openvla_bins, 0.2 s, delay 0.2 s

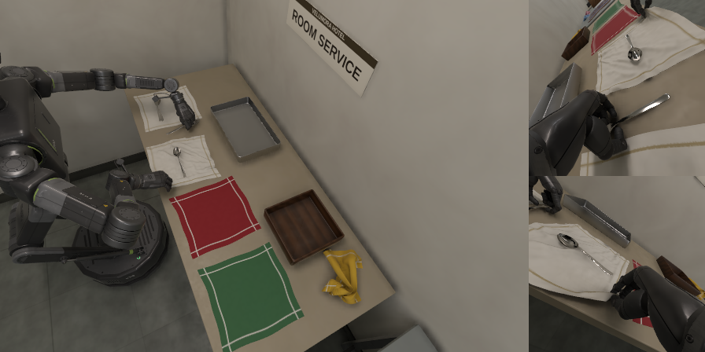R -447 37 1205, 11 39 91, 88 -46 9, 0, tips 17 49 120, 23 59 126, 3 53 124, -13 51 122, -28 53 109. L -422 -264 1443, -7 56 82, -61 -68 41, 10, tips 17 -29 106, 18 -65 108, 6 -43 75, -10 -40 67, -21 -39 60. Base. Camera 1875, 8 -56 -82

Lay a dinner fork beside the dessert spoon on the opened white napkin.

128 128 128 128 128 128 0 128 128 128 128 128 128 128 128 128 128 128 128 128 128 128 128 128 128 128 128 128 4 128 128 128 129 131 128 128 128 128 128 128 128 128 128 128 128 128 128
